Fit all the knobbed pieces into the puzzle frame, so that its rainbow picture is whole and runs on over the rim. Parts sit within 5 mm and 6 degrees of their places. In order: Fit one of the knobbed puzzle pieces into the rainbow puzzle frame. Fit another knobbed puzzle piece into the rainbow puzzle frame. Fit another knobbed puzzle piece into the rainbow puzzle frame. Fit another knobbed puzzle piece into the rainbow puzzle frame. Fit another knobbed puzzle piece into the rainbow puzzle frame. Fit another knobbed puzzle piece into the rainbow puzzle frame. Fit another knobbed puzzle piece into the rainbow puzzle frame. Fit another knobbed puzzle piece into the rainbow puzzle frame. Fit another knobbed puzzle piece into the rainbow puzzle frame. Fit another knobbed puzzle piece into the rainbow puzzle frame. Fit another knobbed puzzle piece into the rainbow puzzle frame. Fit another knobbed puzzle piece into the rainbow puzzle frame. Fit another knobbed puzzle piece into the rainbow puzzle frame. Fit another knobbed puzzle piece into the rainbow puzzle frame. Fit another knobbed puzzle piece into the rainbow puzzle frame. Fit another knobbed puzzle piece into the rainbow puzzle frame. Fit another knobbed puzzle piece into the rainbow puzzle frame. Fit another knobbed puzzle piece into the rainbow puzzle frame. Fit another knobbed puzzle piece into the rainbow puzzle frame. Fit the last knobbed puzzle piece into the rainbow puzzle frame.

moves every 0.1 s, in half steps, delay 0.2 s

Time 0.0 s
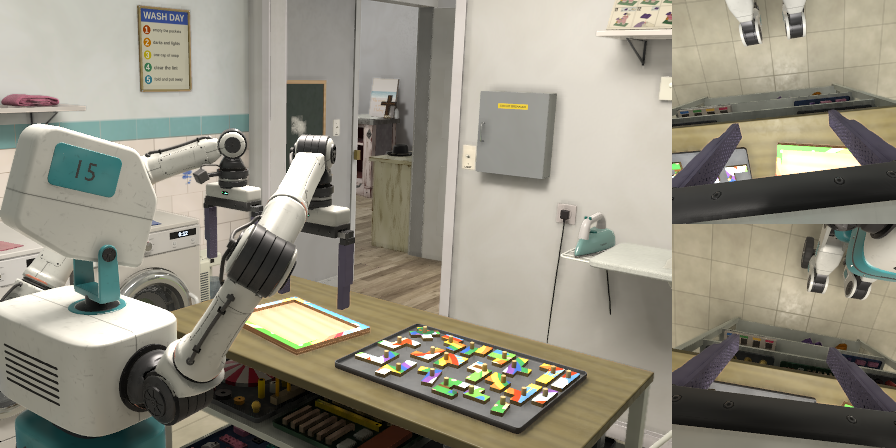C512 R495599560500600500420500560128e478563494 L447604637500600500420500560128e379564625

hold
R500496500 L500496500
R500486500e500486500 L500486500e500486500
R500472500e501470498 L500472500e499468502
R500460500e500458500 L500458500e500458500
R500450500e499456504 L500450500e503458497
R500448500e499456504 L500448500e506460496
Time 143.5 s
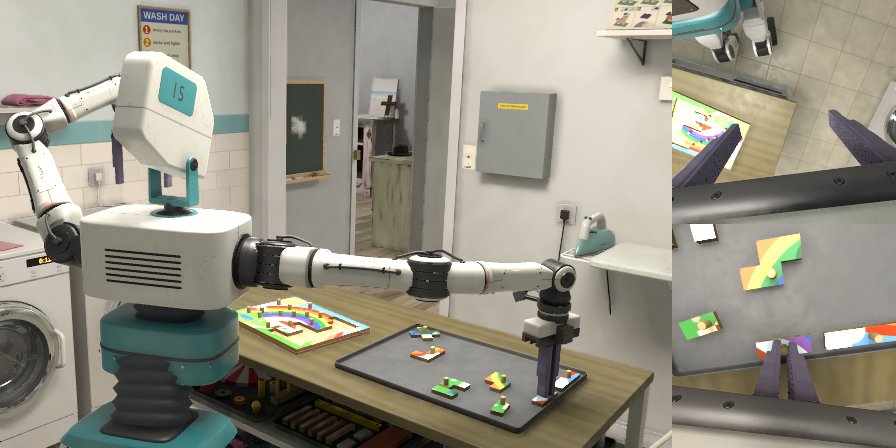C512 R621667607500600500584500555009e550594582 L380572706500600500403500526128e322537670

R500462500
R483444510500506500500
R456440530500516500500
R434450547500524500500e486498455 Le500498500
R419472556499530502500e487502462
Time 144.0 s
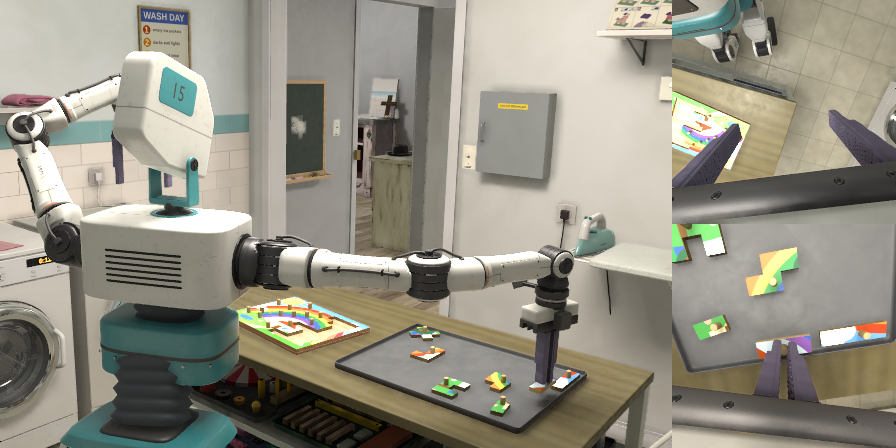C512 R618658609500600500586500552009e550593580 L380572706500600500403500526128e322537670

R412490564499532502500e489502470
R407498564501534503500e490502477
R407500564501534503500
R409502565501532503500
R409502565501532503500
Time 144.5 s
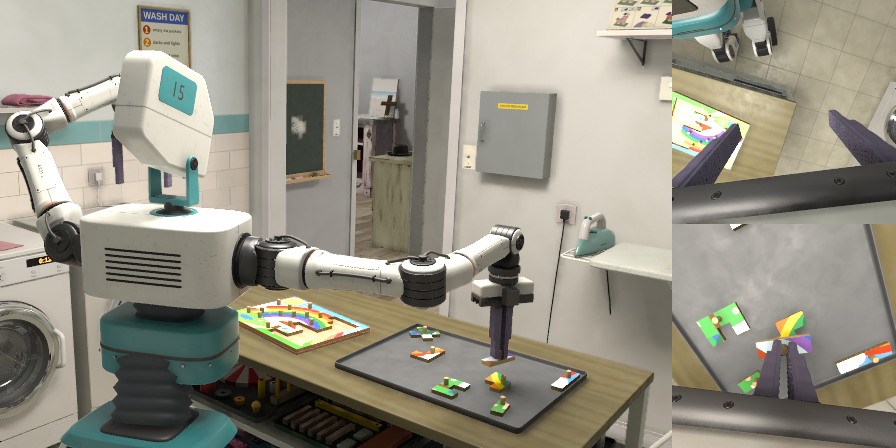C512 R595652625501600500597499525009e546593569 L379572706500600500403500526128e322537670

R409502567501534503500
R409502567501534503500
R409502565501534503500
R409500565501534503500
R409500565502534501500
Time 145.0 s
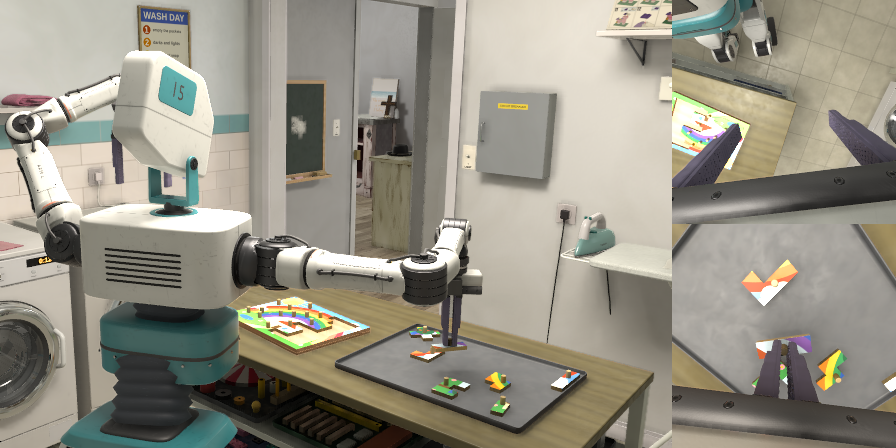C512 R570652643501600500600499494009e547592571 L380572706500600500403500526128e322537670

R410500563500532500500
R410500563499532502500
R411500566501534503500
R412500564502534501500
R410500563500534500500e508500581 Le498500499
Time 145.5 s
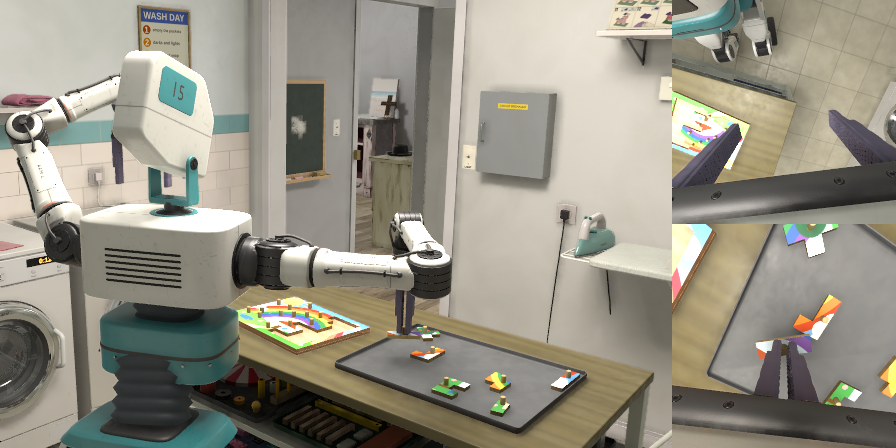C512 R545652660500600500593500463009e551593584 L380572706500600500403500526128e322537670

R410500563500534500500
R411498566502534501500
R412502564501534503500
R412500564501534503500
R409500565502534501500
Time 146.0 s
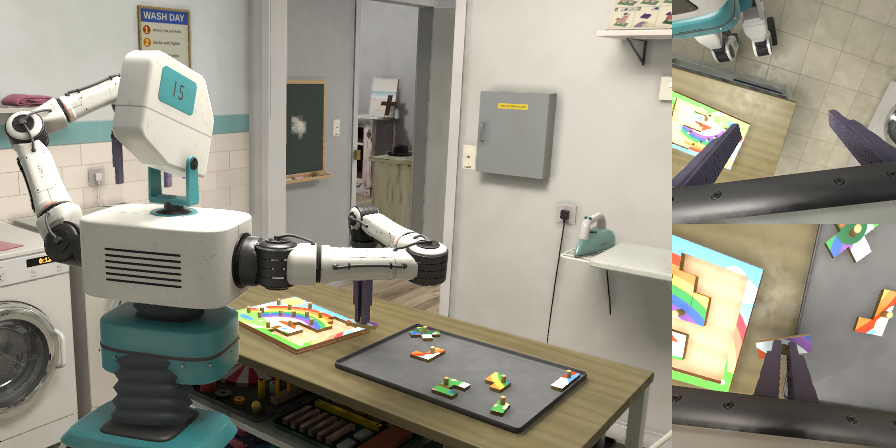C512 R521652678500600500577499436009e552594608 L379572706500600500403500526128e322537670

R409500565500532500500e468496601
R410504563500532500500e461494596
R418508560502532501500
R427514553502528501500
R443518540502520501500
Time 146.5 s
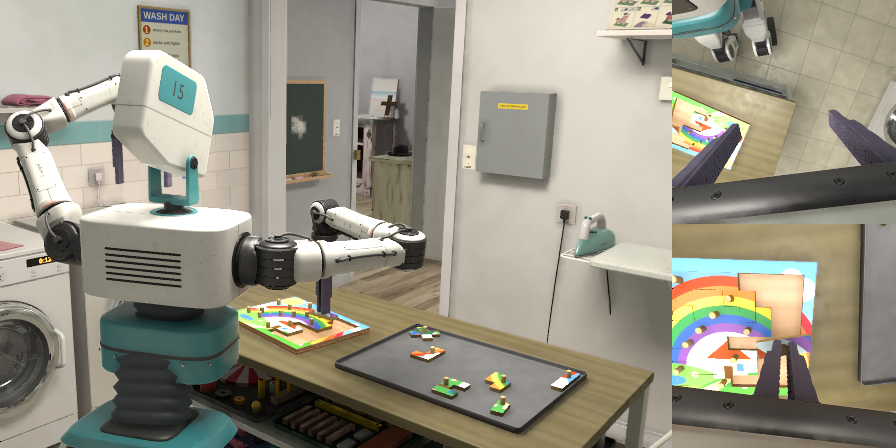C512 R496653696500600499553499415009e545594636 L379572706500600500403500526128e322536670

R464524524502514501500
R482520512
hold
R499502502
R500500500500500500500
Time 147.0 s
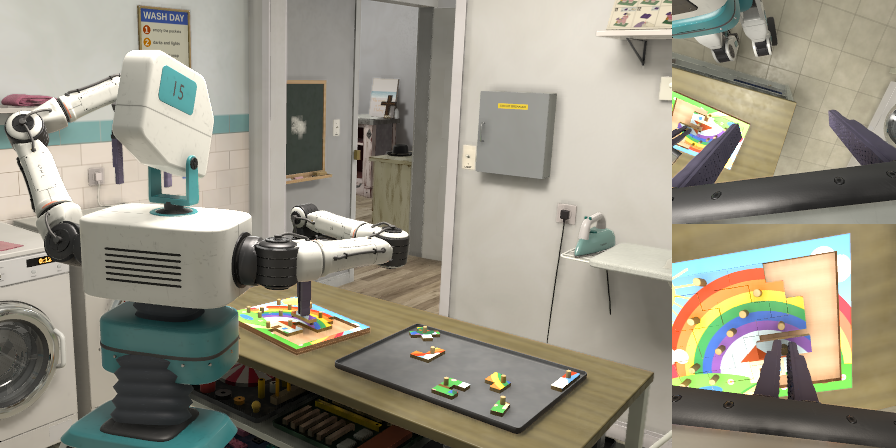C512 R485658703500600500541500409009e536596649 L380572706500600500403500526128e322536670

hold
R502508501
R503526499
R503534499
R500528500
R500520500
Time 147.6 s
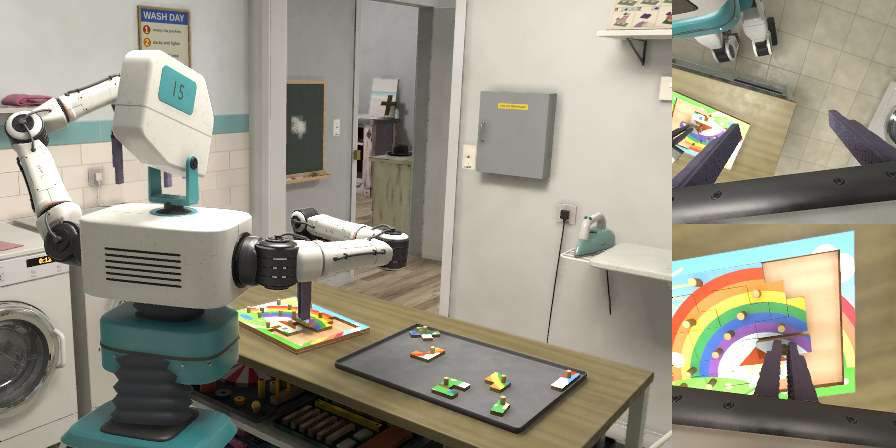C512 R485661703500600500541500409009e536598649 L379572706500600500403500526128e322536670

R498516499
R499510502
R499504502
hold
hold
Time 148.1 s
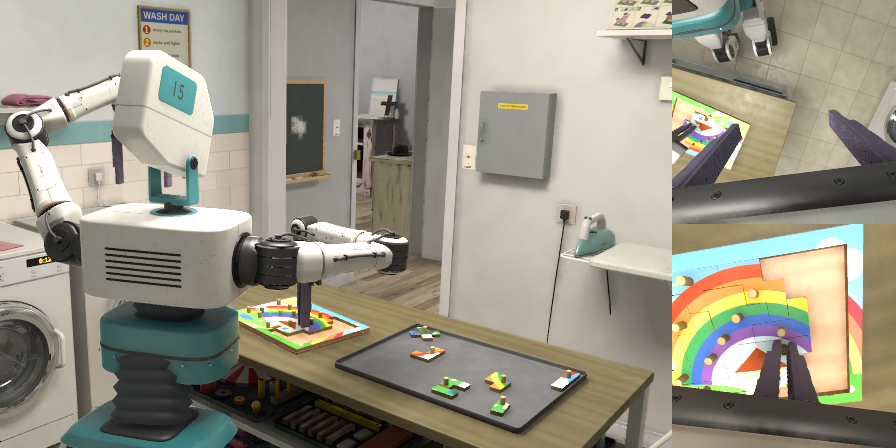C512 R485666704500600500541500409009e536600649 L380572706500600500403500526128e322536670

R500500500500500500517
hold
hold
hold
R501488498
R503464497
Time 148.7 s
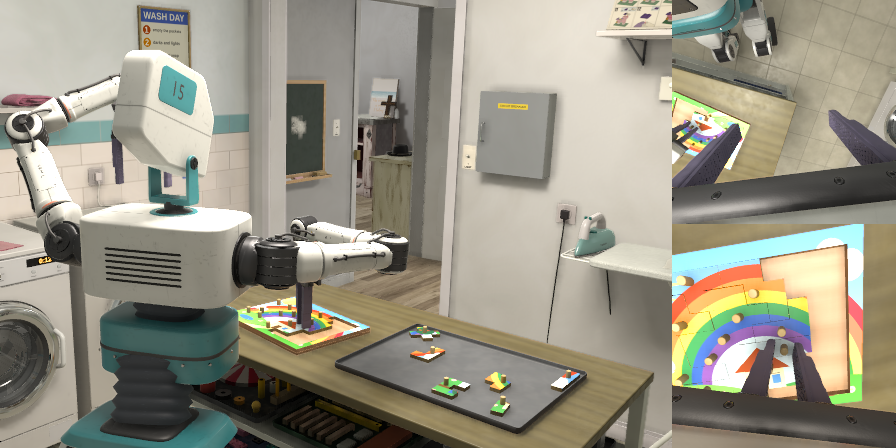C512 R485666704500600500541500409026e536600649 L380572706500600500403500526128e322536670

R520450482500498500500
R547456454
R567470434500498500500
R575486427500496500500
R576494425
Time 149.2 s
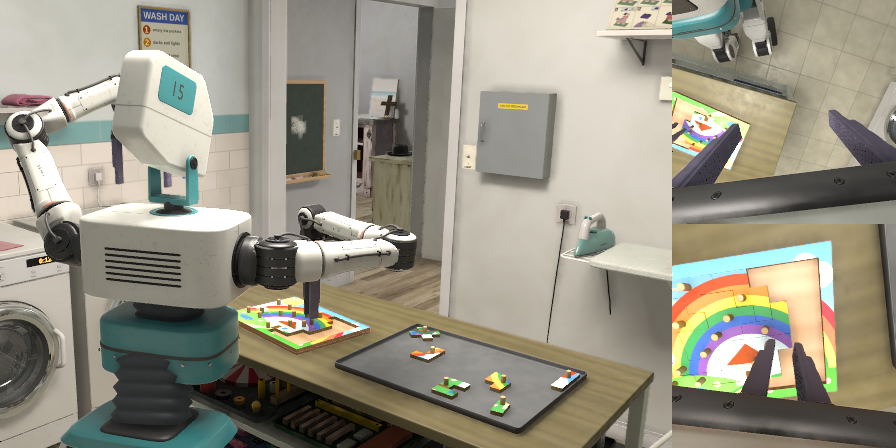C512 R492656697500600500542500409026e540596643 L379572706500600500403500526128e322536670

R576500425498498499500
R577500426498496499500
R577500426
R576500425498498499500
R576502425498496499500
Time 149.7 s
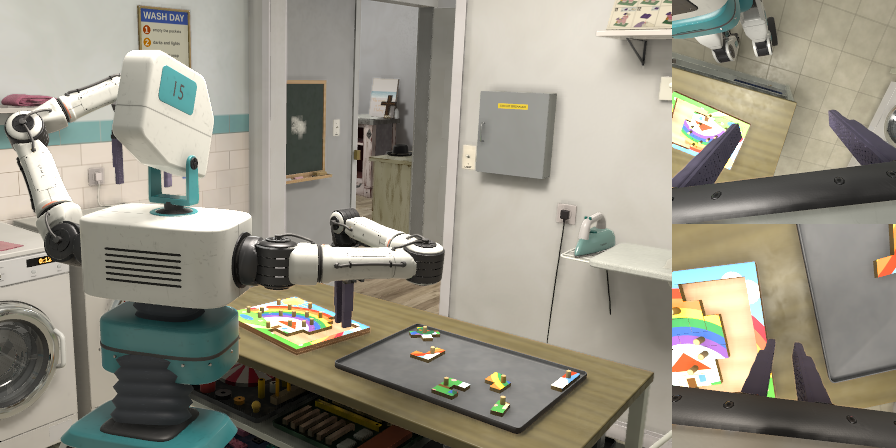C512 R513655676500600501544501410026e552595615 L380572706500600500403500526128e322537670

R577502426
R577500426498498499500
R576500425498496499500
R576500425e475496412
R577500426500498500500e470502419
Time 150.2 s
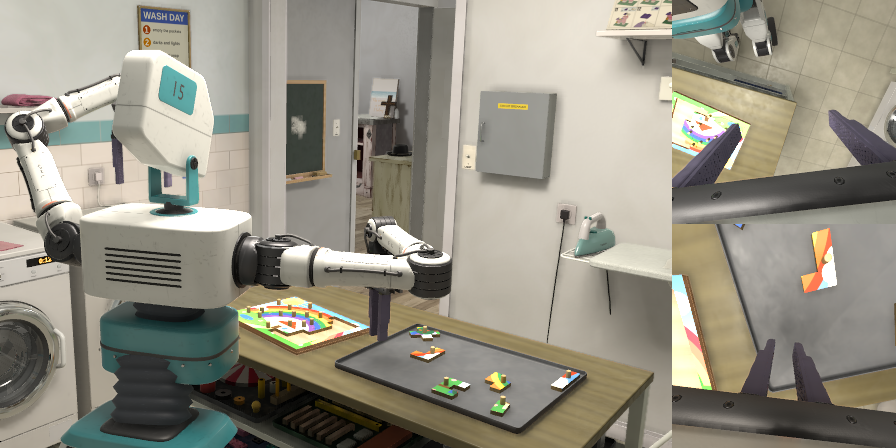C512 R534655655500600500547500412026e551593585 L380572706500600500403500526128e322537670

R577500426500496500500
R577500426
R577500426498498499500
R577500426498496499500
R576502425e471502458
